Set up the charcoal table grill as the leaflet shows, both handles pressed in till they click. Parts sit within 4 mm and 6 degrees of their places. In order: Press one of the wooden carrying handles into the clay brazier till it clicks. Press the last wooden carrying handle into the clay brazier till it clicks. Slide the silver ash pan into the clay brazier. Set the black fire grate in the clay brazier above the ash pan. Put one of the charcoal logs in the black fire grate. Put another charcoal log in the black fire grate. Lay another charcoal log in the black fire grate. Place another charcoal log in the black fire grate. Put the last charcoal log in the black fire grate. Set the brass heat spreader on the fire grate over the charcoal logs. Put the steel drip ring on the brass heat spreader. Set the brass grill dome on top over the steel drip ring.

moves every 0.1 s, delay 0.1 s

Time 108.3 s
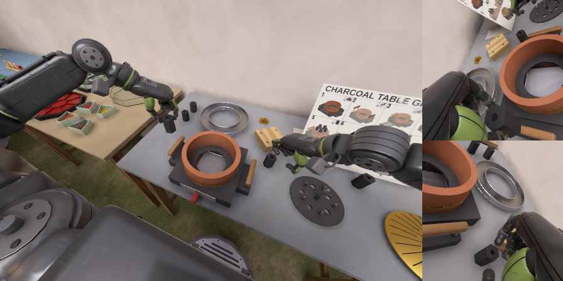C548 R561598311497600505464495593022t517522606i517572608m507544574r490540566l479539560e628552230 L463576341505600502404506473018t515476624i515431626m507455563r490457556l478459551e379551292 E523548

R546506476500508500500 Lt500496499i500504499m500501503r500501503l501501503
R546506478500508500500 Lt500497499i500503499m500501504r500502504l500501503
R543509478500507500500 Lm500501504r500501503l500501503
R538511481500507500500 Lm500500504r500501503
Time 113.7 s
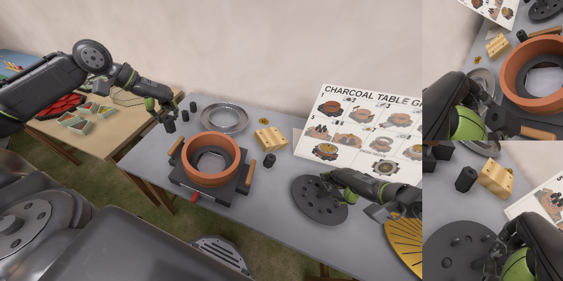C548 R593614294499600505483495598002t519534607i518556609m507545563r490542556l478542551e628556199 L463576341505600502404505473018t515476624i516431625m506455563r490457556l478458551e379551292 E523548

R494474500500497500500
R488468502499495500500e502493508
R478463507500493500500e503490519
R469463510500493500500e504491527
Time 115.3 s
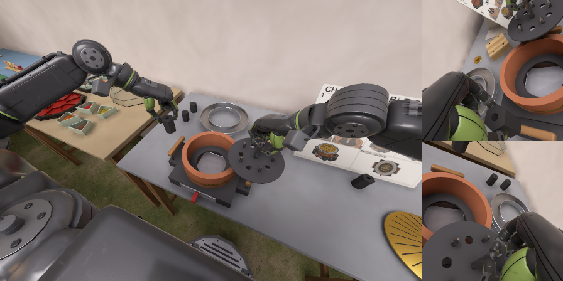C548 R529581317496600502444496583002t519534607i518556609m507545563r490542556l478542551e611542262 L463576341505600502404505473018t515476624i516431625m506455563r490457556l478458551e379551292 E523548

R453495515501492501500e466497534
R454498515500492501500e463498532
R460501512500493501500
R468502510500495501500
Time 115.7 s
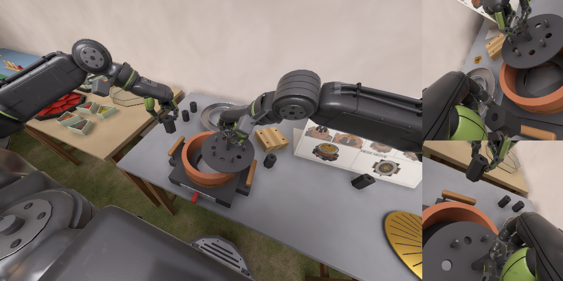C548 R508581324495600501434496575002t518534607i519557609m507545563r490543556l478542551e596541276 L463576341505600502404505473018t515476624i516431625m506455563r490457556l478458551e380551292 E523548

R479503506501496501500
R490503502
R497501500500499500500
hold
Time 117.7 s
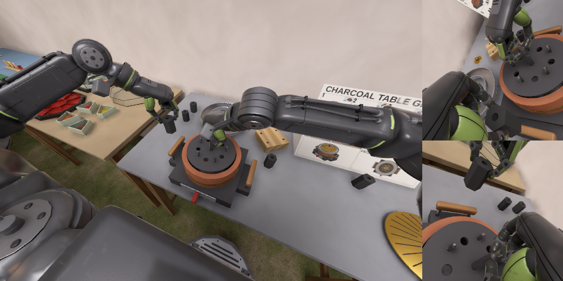C548 R500589327493600504445493583002t516534607i519557610m507545563r490543556l478542551e590544280 L463576341505600502404506473018t516476624i516431625m506455563r490457556l478458551e380551292 E523548

R501511498
R500515499e497507502
R500518499e497508502
R500518498
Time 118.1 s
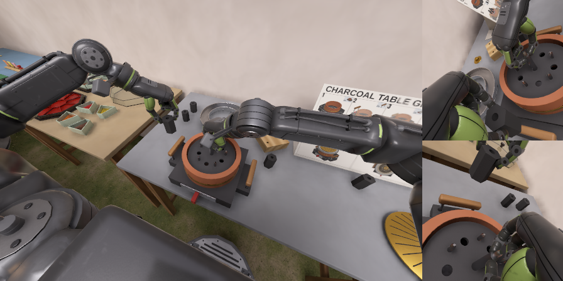C548 R499596327493600504445493583002t517534607i519557610m507545563r490543556l478542551e590548281 L463575341505600502404505473018t516476624i516431625m506455563r490457556l478458551e380551292 E523548

R501515499
R501512499
R501509499
R500507498
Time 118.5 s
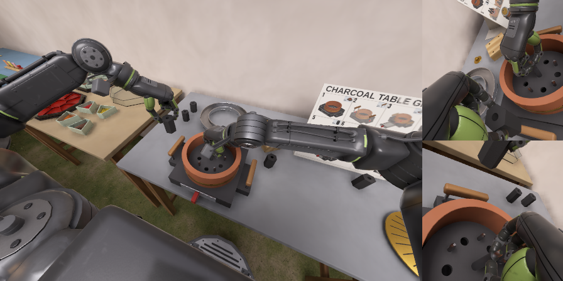C548 R500604327494600504444493583002t516534607i519557610m507545563r490543556l478542551e590553281 L463575341505600502404506473018t516476624i516431625m506455563r490457556l478458551e380551292 E523548

R500502498
Lt500490498
hold
hold
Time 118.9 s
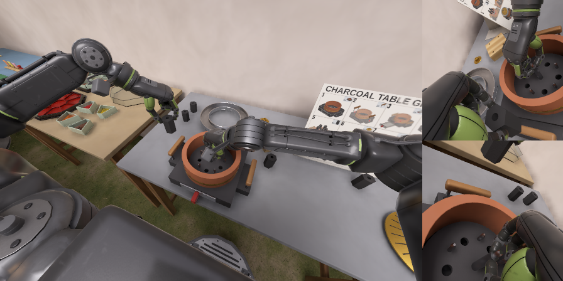C548 R499606328493600504444493583002t516534607i519557609m507545563r490543556l478542551e590554281 L463575341505600502404506473018t516476624i515431625m506455563r490457556l478458551e380551292 E523548

R501501499t502512494i503485490
R501500499t499500500i500499500
R501499499t500498500i500502500
Rt500495501i500504500
R501499499t500490499i499512499m500499503r500499502l500499501
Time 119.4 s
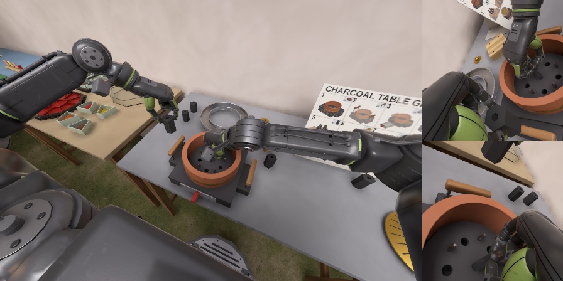C548 R499606328493600504444493583005t516532608i518558610m507545563r490543556l478542551e590554281 L463575341505600502404506473018t516476624i515431625m506455563r490457556l478458551e380551292 E523548

R501497498t500488500i498513498m500499507r500500504l501497503
R501490498t501495499i499508498m500498507r500499504l500499504
R500482498t501501499i500502499m500499507r500498506l500499503
R500475498i500499500r500498505l500499506
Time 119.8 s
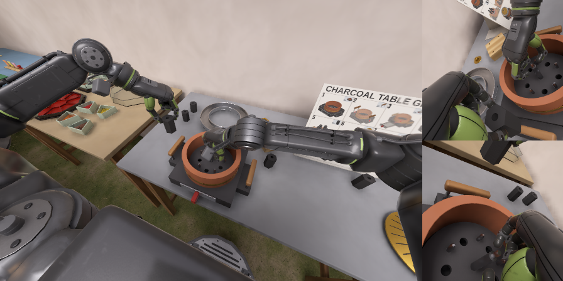C548 R500604328493600504445493583021t516522607i517570608m507544569r490542559l478540553e590553281 L463575341505600502404505473018t516476624i515431625m506455563r490457556l478458551e380551292 E523548

R502471498i500499500m500501503r500499504e500480499 L501499498
R510476499500501500500 L508501497500498500500
R519485500500502499500r500500502 L517504495499495500500
R531494500500503499500 L530507492499490501500
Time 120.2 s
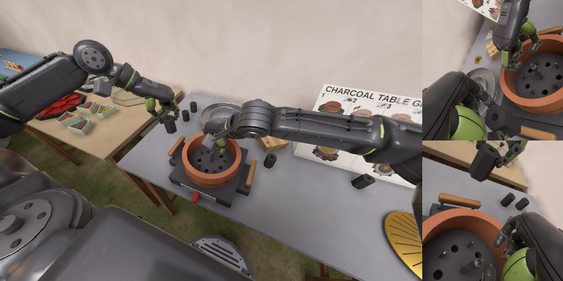C548 R503593328494600504445493584017t517525606i517569608m507544574r490541565l478539559e593545279 L466576340505600502404506471018t516476624i515431625m506455563r490457556l478458551e381551294 E523548

R538499501500503500500m500500501 L540508490499487501500
R533500500500502500500 L546511488499486501500
R522499499 L544516489499485500500
R510499499500501500500 L530524492499486500500
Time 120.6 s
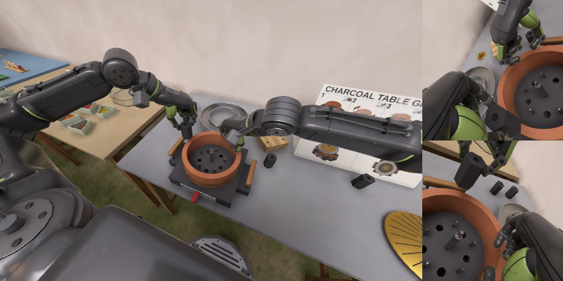C548 R516593328494600504448493585017t517525606i517569608m507544574r490540566l478539559e602546272 L483581336504600501412504453018t516476624i515431625m506455563r490457556l478458551e389554307 E523548

L516529495499489500500
L506526497500494499500
L502518498500498499500
L500509498
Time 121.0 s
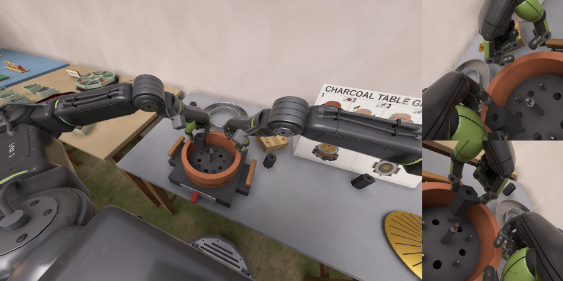C548 R517593328494600504449494586017t517525606i517569608m507544574r490540566l478539559e602546272 L489593335504600500419504442018t516476624i515431625m506455563r490457556l478458551e392557309 E523548

L501502499
L501499499
hold
hold
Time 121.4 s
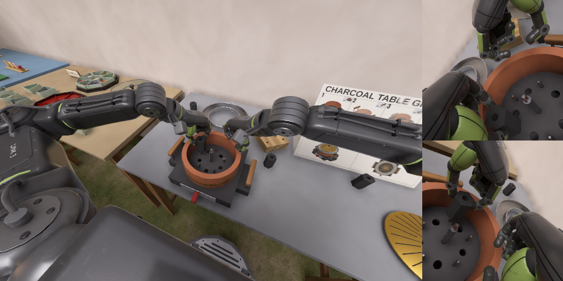C548 R518593328494600504449494586017t517525606i517569608m507544574r490540566l478539559e602546272 L489595335504600500419504442018t516476624i515431625m506455563r490457556l478458551e392557309 E523548

L500501499501499500500
L500504498
L500506498501499499500
L500507499
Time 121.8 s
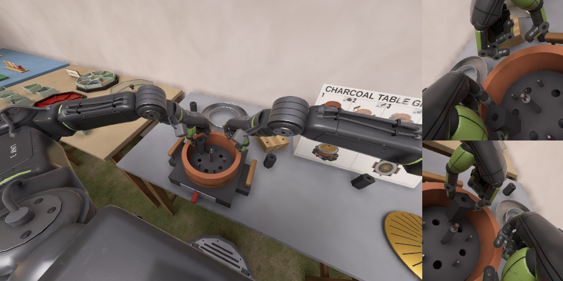C548 R518593328494600504449494586017t517525606i517569608m507544574r490540566l478539559e602546272 L489597334505600501420505441018t516476624i515431625m506455563r490457556l478458551e391558308 E523548

L501509499500500500500
L501510498
L501510498e501499500
L500509499
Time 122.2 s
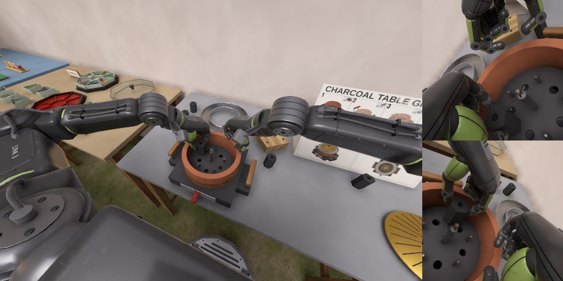C548 R518593328494600504449494586017t517525606i517569608m507544574r490540566l478539559e602546272 L489602334505600501419505441018t516476624i515431625m506455563r490457556l478458551e391559308 E523548

L500505499
hold
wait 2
Rt500498504i499503506
Rt501489514i498514515
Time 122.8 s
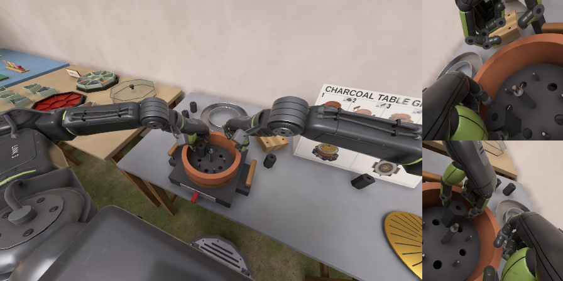C548 R518593328494600504449494586017t517525606i517569608m507544574r490540566l478539559e602546272 L489603334505600501420505441018t516476624i515431625m506455563r490457556l478458551e391559308 E523548

Rt501475517i498528516
Rt498469512i499531508
Rt499474504i500520501
Rt498486500i501509499
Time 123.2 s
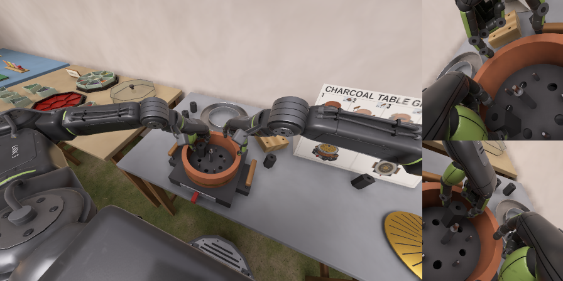C548 R518593328494600504449494586060t517497624i515600624m507544574r490540566l478539559e602546272 L489603334505600501420505441018t516476624i515431625m506455563r490457556l478458551e391559308 E523548

Rt499494499
hold
hold
R505495499t500505501i500495501 Lt500493499i501506499
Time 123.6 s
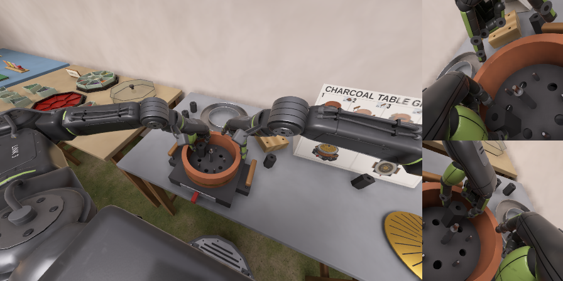C548 R518593328494600504449494586072t515488623i515606624m507544574r490540566l478539559e602546272 L489603334505600501420505441018t516476624i515431625m506455563r490457556l478458551e391559308 E523548

R512491499500501499500t500512501i500489501 Lt500498500i500502500
R525494500500502499500t500514501i500487501 Lt500501500i500499500
R536500500500503500500t499513500i499486500e520499480 Lt500503500i500497500
R544506501500503500500t499512500i499487500 L501499499t500505500i500495500
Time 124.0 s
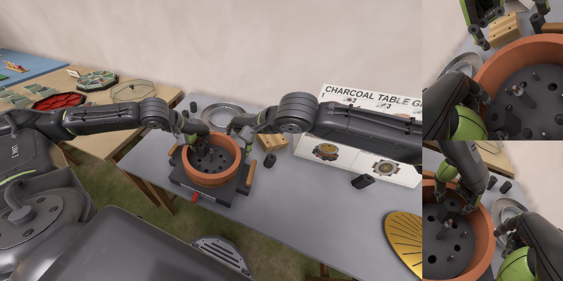C548 R526591329496600504451494587053t516500624i516593625m507544574r490540566l478539559e609545266 L489603334505600501420505441020t515477624i515430626m506455563r490457556l478458551e391559308 E523548

R547510501500503499500t500502500i500497500 L501497499t500506500i500494500m500501505r500502503l501502502
R548515502500504499500t501515500i501486500m500500498r500500499l501500499 L501490499m500501506r500503504l500501503
R545517502501504499500t500505500i500496500m499500500r499500500l501500500 L500482500t500504500i500496500m500500506r500501505l501502505
R541520501500504499500t500504500 L498475503500501500500t500504500i500496500m500500506r500501503l500501503
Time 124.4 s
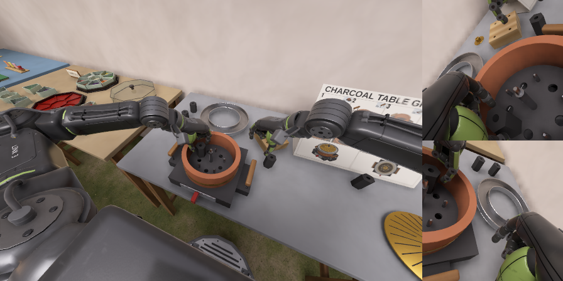C548 R546597330497600505456495590035t515512625i515580625m507544574r490540566l479539559e618550254 L489601335505600501420505441028t515483624i515424626m506456568r490459559l478459553e391558308 E523548

R535520500500503500500t500499500m500500501r500500501l500500501 L496471510500502500500m500501505
R523518500500502500500e507507488 L491475525501503500500m500501504r500500502l500501503
R512514500e503503495 L485483539501504500500r500500502l501501503
R504506500501501499500 L482493547500505500500r500500502
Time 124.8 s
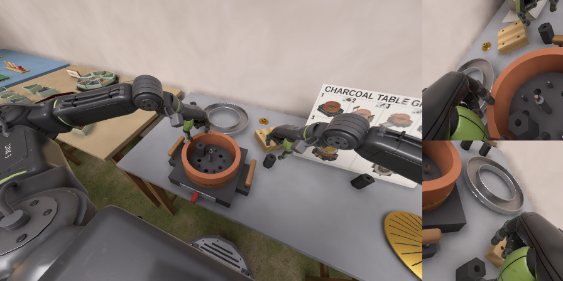C548 R559606330497600504459495591034t515513625i515580625m506544574r490540566l479539560e621554249 L486590343505600502417505444032t515486624i515421626m506457573r490460562l478461557e390556308 E523548

L481499549500505500500r500500502l500500502
R499499499500500500500 L481503550501504500500r500500502
L481506549502504500500r500500502
L482509548502505500500
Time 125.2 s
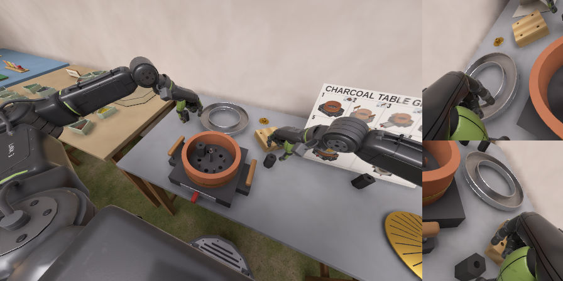C548 R560606330498600505460495591034t515513625i515580625m506544574r490540566l479539560e621553248 L478591365505600501414505450033t515486624i515420626m506457574r490460565l478461559e394557311 E523548

L482511549501505500500e517505515
L482513549501505501500e521504517
L482515547502504501500
L483517544502504500500
